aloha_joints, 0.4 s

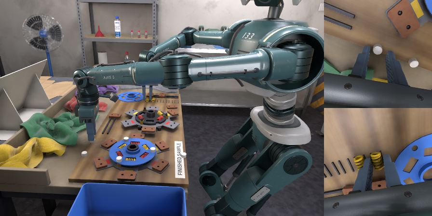R joints 88 45 -104 93 -92 75 -41, 491 -230 34, 0 0 -100, 100 -1 0, 20. L joints 86 11 -102 33 98 -79 32, 641 177 46, 1 1 -100, -17 99 0, 29. Torso joints 378. Base. Camera 366 847 455, 4 -91 -40, -100 -5 2
[1.497, 0.187, -1.785, 0.574, 1.713, -1.378, 0.556, 0.26, 1.539, 0.778, -1.812, 1.615, -1.608, 1.311, -0.720, 0.19, 0.378, 0.000, 0.000, 0.000]

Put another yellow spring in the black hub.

[1.496, 0.185, -1.785, 0.571, 1.713, -1.379, 0.554, 0.26, 1.538, 0.777, -1.812, 1.614, -1.608, 1.311, -0.721, 0.00, 0.378, 0.000, 0.000, 0.000]
